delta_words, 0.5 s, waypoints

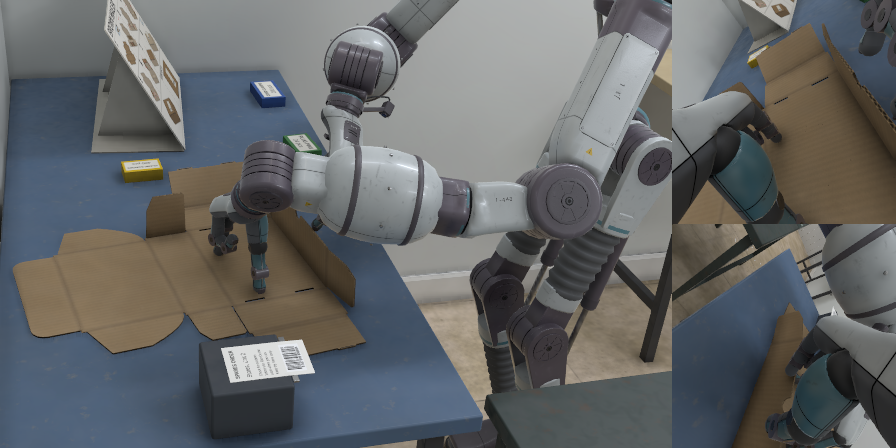R 8 788 1475, -50 86 -9, 27 6 -96, 36, tips 21 23 154, 20 104 155, 8 54 93. L -116 857 1389, -1 100 1, 59 2 -81, 79, tips 21 12 151, 23 -121 155, 8 -54 93. Base. Camera 877, 3 49 87, 100 -6 0

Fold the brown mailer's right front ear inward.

R left 20 up 12 away 58 tipnear 11 cw 13 tipright 6 close 5t500500500i500490500m500500500 L right 2 down 16 tipaway 1 ccw 1 close 15t504497500i498503500m501500500 B500500500
